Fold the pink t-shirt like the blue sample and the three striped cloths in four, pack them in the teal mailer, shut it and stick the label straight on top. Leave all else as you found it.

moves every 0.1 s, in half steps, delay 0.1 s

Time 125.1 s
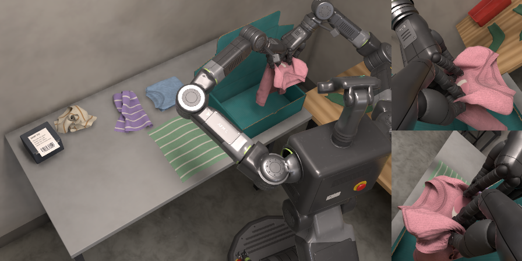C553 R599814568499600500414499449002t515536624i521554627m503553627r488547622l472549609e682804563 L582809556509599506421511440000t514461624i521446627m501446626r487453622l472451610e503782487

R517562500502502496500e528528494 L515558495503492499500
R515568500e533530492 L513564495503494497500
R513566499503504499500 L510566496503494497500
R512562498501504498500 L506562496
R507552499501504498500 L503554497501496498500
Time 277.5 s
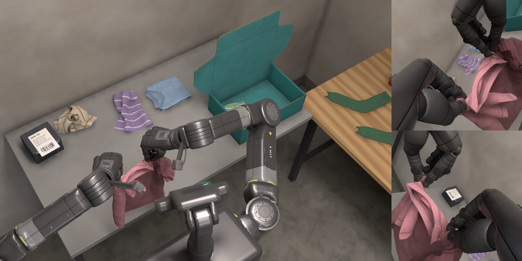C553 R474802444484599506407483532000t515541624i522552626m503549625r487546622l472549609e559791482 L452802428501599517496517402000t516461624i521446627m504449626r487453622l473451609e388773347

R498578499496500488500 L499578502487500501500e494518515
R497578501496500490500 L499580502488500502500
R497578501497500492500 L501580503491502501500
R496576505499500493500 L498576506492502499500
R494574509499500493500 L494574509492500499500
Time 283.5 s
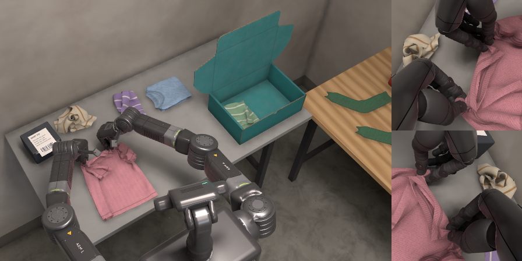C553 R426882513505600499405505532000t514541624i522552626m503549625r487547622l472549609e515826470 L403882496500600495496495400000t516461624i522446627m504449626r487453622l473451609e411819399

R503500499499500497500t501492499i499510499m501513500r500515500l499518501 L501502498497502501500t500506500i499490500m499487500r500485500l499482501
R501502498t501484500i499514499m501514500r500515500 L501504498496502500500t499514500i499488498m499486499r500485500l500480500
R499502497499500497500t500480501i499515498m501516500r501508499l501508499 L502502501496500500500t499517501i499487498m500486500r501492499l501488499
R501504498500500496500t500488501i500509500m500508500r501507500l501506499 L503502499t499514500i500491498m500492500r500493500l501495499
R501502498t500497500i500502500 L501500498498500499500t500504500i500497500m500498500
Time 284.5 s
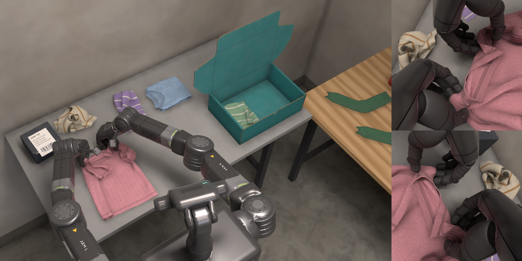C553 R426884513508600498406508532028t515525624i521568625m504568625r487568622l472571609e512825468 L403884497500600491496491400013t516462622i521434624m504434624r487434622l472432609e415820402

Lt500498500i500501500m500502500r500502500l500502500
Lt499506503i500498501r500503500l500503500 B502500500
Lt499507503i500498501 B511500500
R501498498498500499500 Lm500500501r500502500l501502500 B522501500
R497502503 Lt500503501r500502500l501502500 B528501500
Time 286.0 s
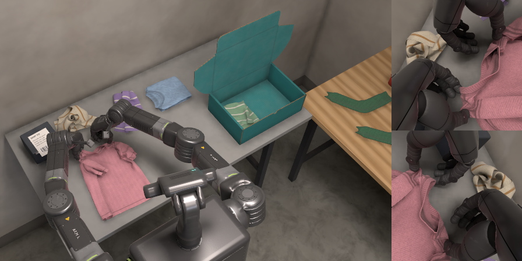C553 R419884522508600497406509532028t515525624i521568625m504568625r487568622l472571609e504825476 L396884505500600491496491400027t515474625i521432626m504432625r487431622l473430609e408820410

hold
hold
R503492499501500503500t500497500i500503500m500503500r500504500l500504500 L503492497502500501500t500502500i500498500m500499500r500499500l500498500
R503482497502500505500t500496500i500504500 L503482497504500500500t500504500i500496500m500496500r500496500l500496500
R506468496503500510500 L503466497509500499500l500496500
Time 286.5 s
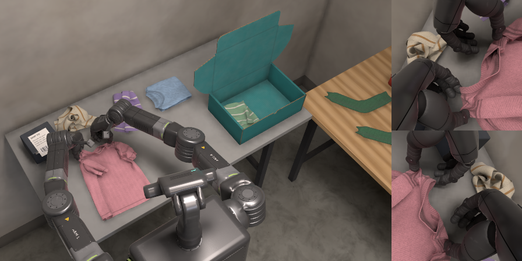C553 R419883522508600497406508532031t515524624i521570625m504570625r487570622l472573609e506825477 L396883505500600492496492400029t515475625i521431626m504431625r487431622l473429609e407819409

R509454495504500512500 L509452495513500501500
R513442495503500510500 L510442491511500500500
R518436492501498507500 L507436488508502501500
R527436492501496503500 L506434481503504499500
R535436493501494503500 L506434474501506498500
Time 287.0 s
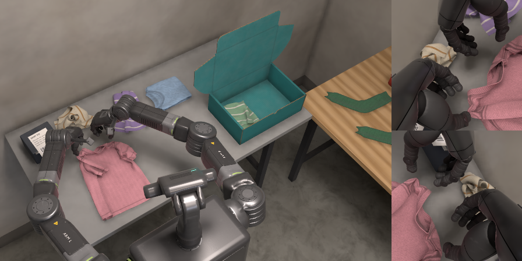C553 R421871521500600500405500531035t515522624i521572625m504571625r487572622l472574609e517823484 L397871504499600500495500400035t515478625i521428626m504428625r487427622l472426609e398813402

R545438490500490500500 L506436464501510498500e468464467
R555442488498486499500 L506438455500514500500
R565446483498482499500 L505442446500516500500
R572448482500478500500e570484520 L504448437500518500500
R581454481500476500500e577484518 L503452430500520500500
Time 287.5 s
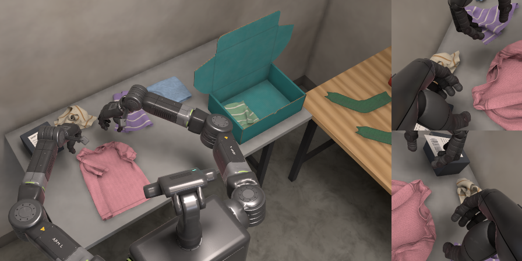C553 R434858518500600500402500521035t515522624i521572625m504571625r487572622l472575609e532819489 L398857494500600500485500401035t515478625i521428626m504428625r487427622l472425609e388805391

R584460480498476499500 L502458427498522499500
R578470482498476499500 L500466431498520499500
R569476485498480499500 L499474439498518499500
R550486488498486499500 L498484456498514499500
R532492491500490500500 L501490472
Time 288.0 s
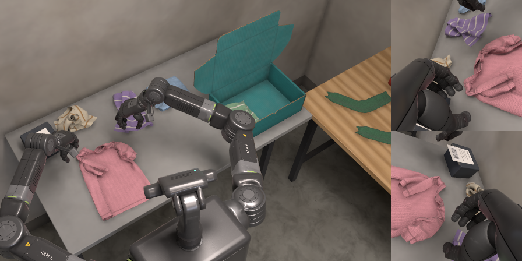C553 R452850514500600500400500503035t515522624i521572625m504571625r487572622l472575609e549818491 L398849479499600500469500405035t515478625i521428626m504428625r487427622l472425609e381803378

R515496495 L502496486501504498500
hold
hold
hold
hold
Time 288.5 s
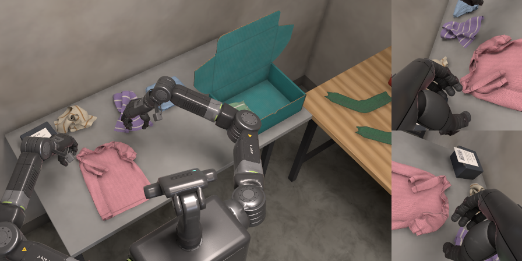C553 R455849513500600500400500499035t515522624i521572625m504571625r487572622l472575609e550818491 L398848476500600500467501406035t515478625i521428626m504428625r487427622l472425609e381804377

hold
R506498491500498500500t500502500r500499500l500498500 L503498499t500499500i500502500m500502500r500502500l500502500
R511500483500494500500t501510499i500496500m500498500 L506500500500502500500
R523504470499490502500t500502500i500499500m500500501l500499500 L515502506
R532508459499486502500t500509498i500495499m500497500 L522506509500504500500t500499500
R543512442498480504500t499496501i500501500m501500500 L531510515500506500500
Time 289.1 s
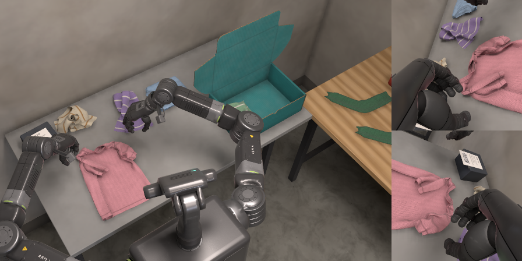C553 R458850508499600500400499493027t515527623i521569625m504570625r487571622l472573609e555819490 L400849478500600500465500406032t515477625i521430626m504430625r487429622l472427609e381804378

R550514432498476504500m501500500 L536512517502506501500e510502523
R553518429498474504500i500502501m500501500 L544516520502506501500e513502527
R553522429498474504500 L547518522503506499500
R549524433499476502500 L548520524501506498500
R542526439499478502500 L548522526501506498500
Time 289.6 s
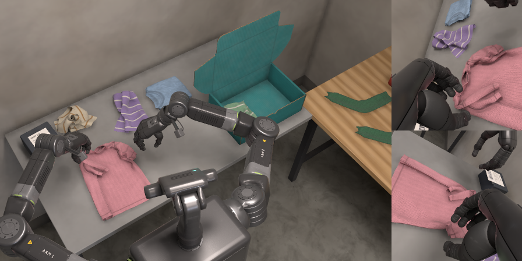C553 R470855492496600499404496473032t515524625i521570626m504570625r487571622l472573609e569823487 L411853483501600501460501408031t515476625i521430626m504430625r487429622l472427609e384806385

R536524450499478502500 L549522529502504501500
R529526456497480501500 L551524529502502501500
R520528461498480499500e517506494 L555526533
R513530464500482500500 L560528538e532508548
R502532464500482500500 L567530542e540508555
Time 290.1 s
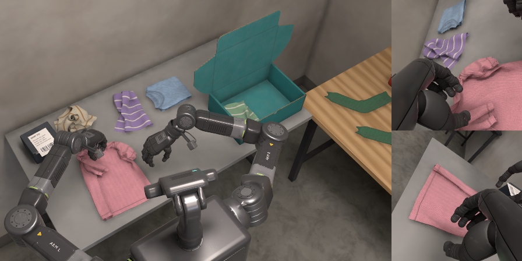C553 R476863481495600498410495456032t515524625i521570626m504570625r487571622l472573609e575825484 L425861492501600501458501409031t515476625i521430626m504430625r487429622l472427609e391809394

R494536461500482500500 L572532547e547510558
R487538458500484500500 L575536548e554518559
R484540459500484500500 L575538548e558520558
R484538461500486500500 L567538542
R483538467500490500500 L558538537
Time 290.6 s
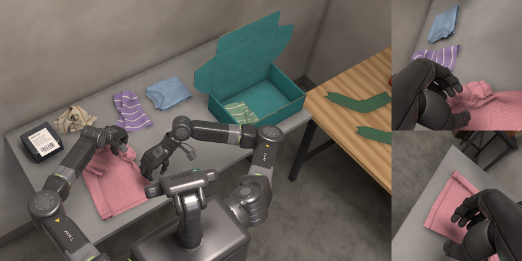C553 R473873472496600497417495444032t515524625i521570626m504570625r487571622l472573609e571830484 L443870504501600501458501409031t515476625i521430626m504430625r487429622l472427609e404813408

R486536475500494500500 L543536526
R490536483500496500500 L530538517
R496536490 L517538507
R497534492 L510536502
R500532496 L504536500
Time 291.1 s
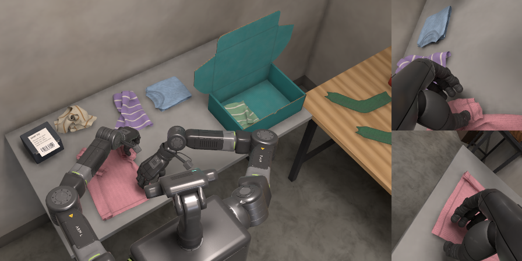C553 R471882469496600497419495442032t515524625i521570626m504570625r487571622l472573609e568835483 L449879507501600501458501409031t515476625i521430626m504430625r487429622l472427609e411819413

R500528496 L504534500
R500524496 L504530500
R499520497 L503524499
R499512497 L501516498
R499506497 L499508497
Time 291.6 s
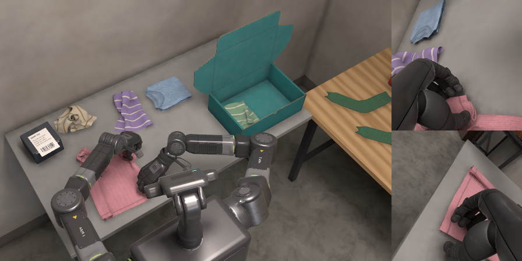C553 R471887469496600497418494442032t515524625i521570626m504570625r487571622l472573609e568837482 L450886508501600501458502409031t515476625i521430626m504430625r487429622l472427609e414823413

L499502497
R501506498
hold
Lt499500500
Rt500499500
L499500497497500501500
L498502499495500502500
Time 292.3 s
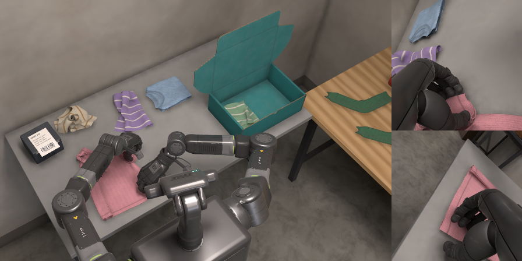C553 R471887469496600497418495442032t515524624i521570626m504570625r487571622l472573609e568837482 L450887507500600500459500409031t515476624i521430626m504430625r487429622l472427609e414823413

L500502500495500502500
hold
hold
hold
Rt500504500i500494500m500495500r500495500l500495500 Lt500495500i500506500m500505500r500506500l500505500
hold
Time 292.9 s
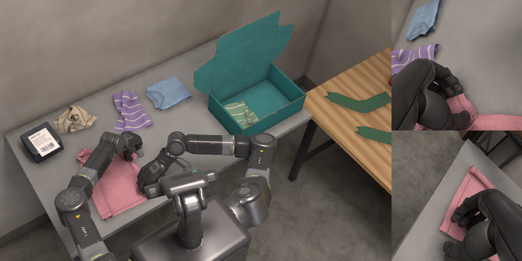C553 R471887469496600497418495442029t515524624i521567626m504568625r487569622l472570609e568837482 L450887508499600498458498409026t515474625i521433626m504433625r487432622l472430609e416823414

Ri500494500m500495500r500495500l500495500 Lt500495500i500507500m500505500r500506500l500505500
Rt500504500i500494500m500495500r500495500l500495500 Lt500495500i500507500m500505500r500506500l500505500
Rt500505500i500494500m500495500r500495500l500495500 Lt500495500i500507500m500505500r500506500l500505500
Ri500494500m500495500r500494500l500495500 Lt500495500i500507500m500505500r500506500l500505500
Rt500506500i500493500m500495500r500494500l500495500 Lt500494500i500507500m500505500r500506500l500505500
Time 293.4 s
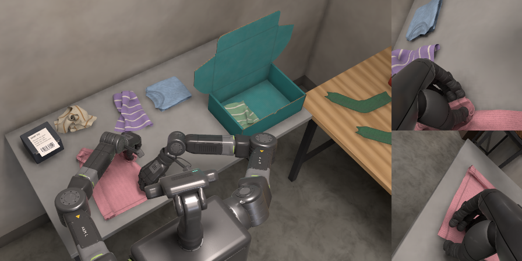C553 R471887469496600497418495442019t515525625i521559626m504560625r487560622l472563609e568837482 L450887508499600498458498409011t514468625i521444626m504440625r487442622l472438609e416823414

Rt500507500i500493500m500495500r500494500l500495500 Lt501494500i500507499m500505500r500506500l500505500
Rt500507499i500493499m500495500r500494500l500495500 Lt501494500i500508499m500505500r500506499l500505500
Rt500509499i500493499m500495500r500494500l500495500 Lt500493500i500506499m500505500r500506499l500505500
Rt500508499i500494498m500495500r500494500l500495500 Li500505499m500506500r500506500l501505500
Rt500506500m500495500r500494500l500494500 Lt500497499m500506500r500505500l501506500
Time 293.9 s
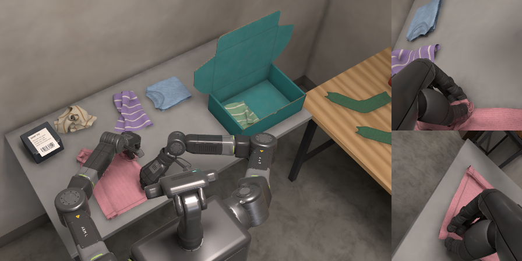C553 R471887469496600497418495442004t515532625i521550625m504553625r487552622l472555609e568837482 L450887508499600498458498409002t515465626i522450626m504446626r487450622l472445609e416823414

Rt500506500i500497499m500495500r500495500l501494500 Lm500507499l500506500
Rt500505500m500495500 Lt502478493i498510496m501505497
Rt501518494i499491497m500496498 Lt504461482i497519491m501508494
Rt504535484i497482491m501492495 Lt507448469i496527485m501512491
Rt507547471i496474485m501488492 Lm501513492
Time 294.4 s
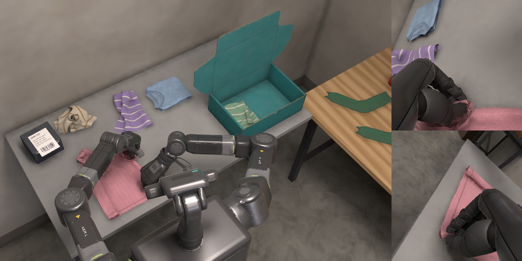C553 R471887469496600497418495442000t514536624i522548625m504548625r487547622l473549609e568837482 L450887508499600498458498409000t515463625i522449626m505449625r487453622l472451609e416823414

Rt507545473
hold
Lm503513493
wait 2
R500500496501500498500 L499496497
R500496496 L497492497e496490498
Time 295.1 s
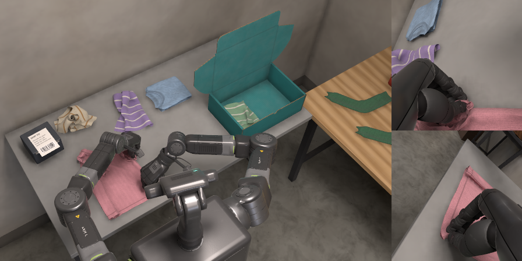C553 R471887469496600497418495442000t514539624i522548625m505549625r487547622l473549609e568837482 L450887508499600498458498409000t514461625i522449626m502450625r487453621l472451609e416823414

R498488495502500496500 L495482496503502499500t508451470e491486496
R496480494505500493500 L493472495505502498500
R491472490506500491500 L490464492508504497500
R489468489506500491500 L487458488508504497500
R487468488506500491500 L484456487509506495500
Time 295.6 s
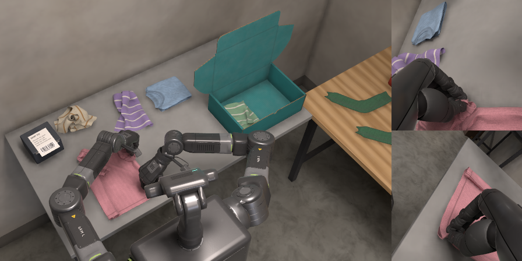C553 R470883468501600500418501442000t514540623i522548625m505549625r487547622l473549609e565835484 L448881507501600503456503410000t515461625i522448626m501450625r487453621l472451609e411820412

R486470488507500492500 L482456486509506495500
R483474484507500492500 L478460485509508495500
R481474484506500491500 L472460484510508496500
R476478479506500491500 L469464481510508496500
R475480481506500491500t508539475 L469466481509508495500
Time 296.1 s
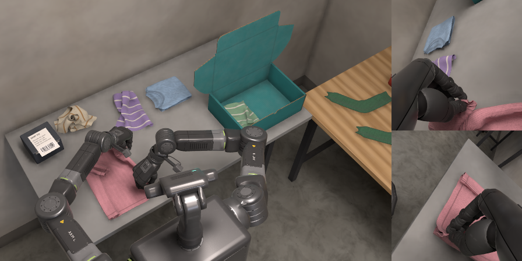C553 R465877465508599506419510443000t514542623i522548625m505550625r487547622l473549609e557832486 L442871504506599511451513414000t515460625i522448626m501450625r487453621l472451609e402818405

R478486480505500493500 L471474482507508494500
R481488484 L474478483506508496500
R487492488503500499500 L482486486503506497500
R490494492501500498500 L490490492503504499500
Re492492503 L495494496
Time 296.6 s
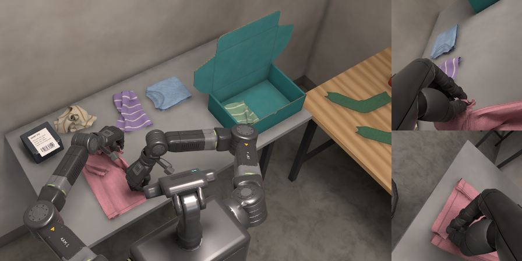C553 R462875462511599508419514443000t514542623i522548625m505550625r487547622l473549609e550832487 L437867501509599515447517417000t515460625i522448626m502450625r487453621l472451609e398819401

Li495530484e498494499
hold
hold
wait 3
R499498497 L501500498
hold
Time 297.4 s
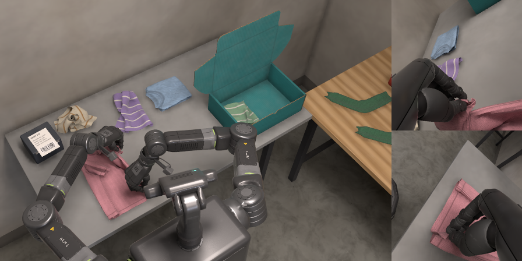C553 R462875462511599508419514443000t514542623i522548625m505550625r487547622l473549609e550831487 L437867501509598515447517417000t515460625i522447626m502450625r487453621l472451609e397818401

hold
hold
R498500495 L496498494
R494500493503500499500 L492498493503502499500
R489500489503500497500 L483500489505504498500
R484500487504500495500 L474502483506506496500
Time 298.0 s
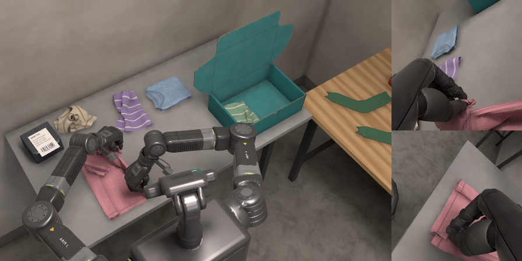C553 R461875461512599508419515443000t514542623i522548625m505550625r487547622l473549609e548831487 L435867501510598516446519418000t515460625i522447626m502450625r487453621l472451609e396820399

R479504483505500493500 L466506477507510494500
R475506477507500492500 L463512474507512492500
R475508477508500490500 L460514475509510493500
R474510479508500490500 L460516475509510495500
R478514480506500490500 L463520474509510495500
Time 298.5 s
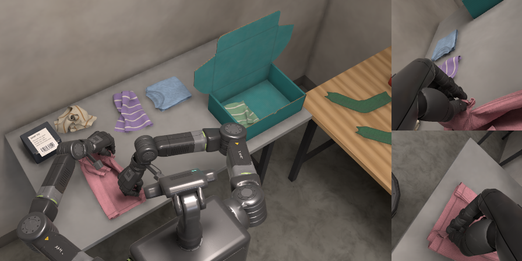C553 R456877458518597513420522444000t514542623i522548625m505550625r487547622l473549609e537831487 L428870496516597521441526423000t515460625i522447626m502450625r487453621l472451609e393827392

R478516480507500492500 L465526475507508494500
R482518482507500492500 L468530478507508494500
R482518482507500494500 L471530482506506496500
R486518486505500493500 L476528484503506497500e502518490
R489516489504500495500 L482524486503504499500e502512494
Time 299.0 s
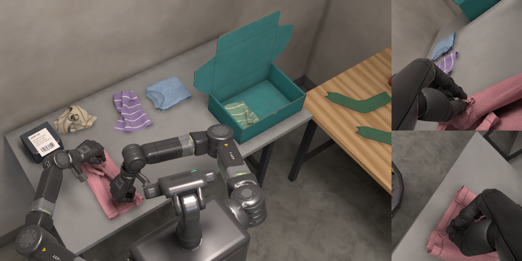C553 R450882453526595518422532445000t514542623i522548625m505550625r487547622l473549609e528832485 L419877491522594525437533430000t516460625i522447626m502450625r487453621l472451609e392834387

R494512493502500496500 L489516491503504499500e503508497
R498508495502500496500 L494512493
hold
hold
hold
